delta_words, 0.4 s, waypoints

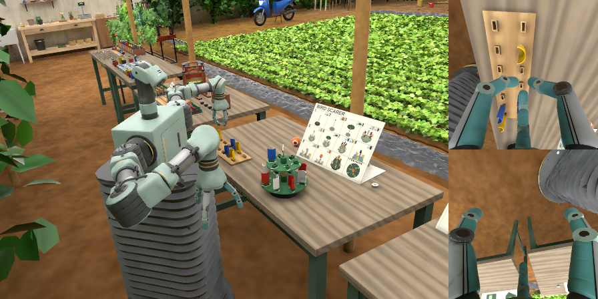R -89 665 998, 1 100 0, 30 0 95, 142, tips 0 -82 147, 71 41 147, -71 41 147. L -81 804 2106, 0 100 -1, 50 1 86, 19, tips 0 17 146, 16 -9 146, -15 -9 146. Base. Camera 942, -4 42 91, 100 9 0

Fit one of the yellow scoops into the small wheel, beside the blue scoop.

R right 0 L left 12 down 32 away 33 ccw 7 open 1t500500500i500500500m500500500 B500500500
